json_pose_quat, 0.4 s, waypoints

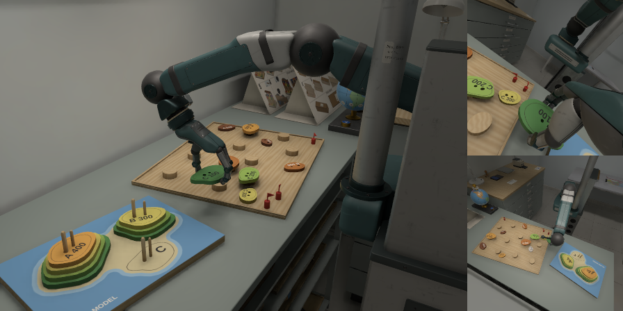R 3 536 106, 15 -2 -99, -4 -100 1, 61, tips 15 9 124, 21 84 125, 4 84 125. Base. Camera -747 83 541, 81 43 -40, 48 -88 3
{"arm": {"position": [0.003, 0.536, 0.106], "rotation": [0.006, 0.997, -0.022, 0.074], "gripper": 0.061, "thumb": [0.015, 0.009, 0.124], "index": [0.021, 0.084, 0.125], "middle": [0.004, 0.084, 0.125]}, "base": [0.000, 0.000, 0.000]}

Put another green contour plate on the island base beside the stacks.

{"arm": {"position": [0.002, 0.535, 0.106], "rotation": [0.006, 0.997, -0.022, 0.076], "gripper": 0.046, "thumb": [0.015, 0.032, 0.121], "index": [0.021, 0.069, 0.123], "middle": [0.004, 0.076, 0.124]}, "base": [-0.105, -0.003, 0.062]}
